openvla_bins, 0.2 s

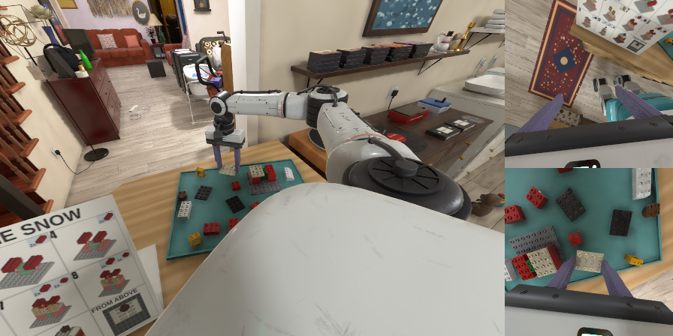R -94 0 732, 0 76 65, -97 -16 18, 63. L -301 251 -63, 0 76 65, 50 -56 66, 128. Base. Head -60 40. Camera 534, 0 -76 -65

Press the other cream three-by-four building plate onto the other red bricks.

157 116 118 127 169 163 104 128 128 128 128 128 128 255 128 128 128 128 128
